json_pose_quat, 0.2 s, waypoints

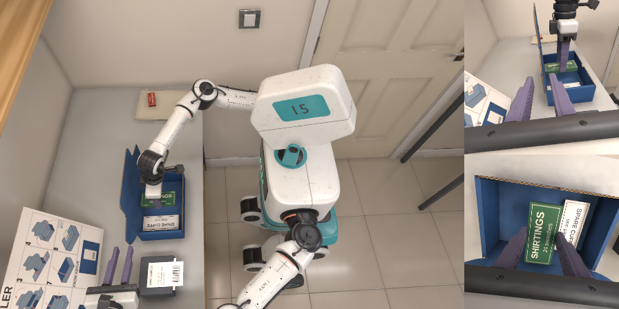R 515 29 929, 8 0 -100, -3 100 0, 54. L 581 250 1043, 3 -94 -35, -100 -4 1, 30. Base. Camera 278 501 2005, -3 -52 -86, -100 3 1
{"right": {"position": [0.515, 0.029, 0.929], "rotation": [0.042, -0.015, 0.999, 0.002], "gripper": 0.054}, "left": {"position": [0.581, 0.250, 1.043], "rotation": [0.399, 0.592, -0.568, 0.410], "gripper": 0.030}, "base": [0.000, 0.000, 0.000]}

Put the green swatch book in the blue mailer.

{"right": {"position": [0.515, 0.027, 0.930], "rotation": [0.043, -0.015, 0.999, 0.002], "gripper": 0.046}, "left": {"position": [0.580, 0.249, 1.043]}}
